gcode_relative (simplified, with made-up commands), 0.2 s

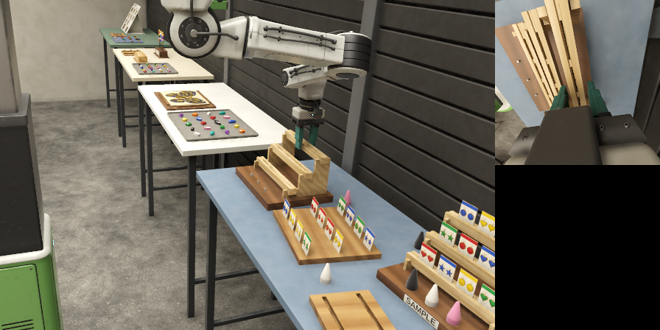R 776 250 147, 0 0 -100, 100 -1 0, 38. Base. Camera 50 -1043 671, 35 86 -38, 93 -36 5

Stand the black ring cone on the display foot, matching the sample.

G91 G1 X0.2 Y-0.5 Z6.1
